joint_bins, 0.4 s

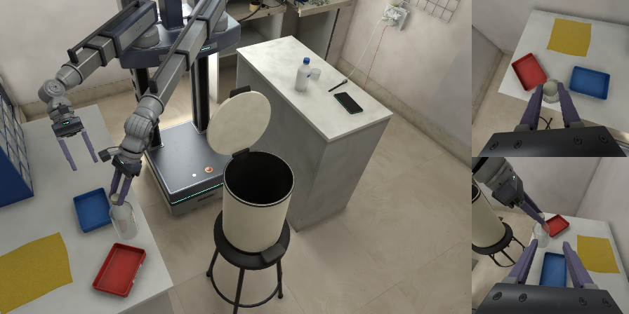R joints 46 57 100 45 -60 116, 622 -558 252, 79 7 -61, 8 -100 0, 52. L joints -40 228 233 17 -62 147, 753 -508 197, 19 -50 -85, -93 -36 -1, 29. Torso joints 710. Camera 1423 -504 1028, -58 35 -73, 48 88 4

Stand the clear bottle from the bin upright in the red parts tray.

128 128 128 128 128 128 166 128 128 128 128 128 128 166 128
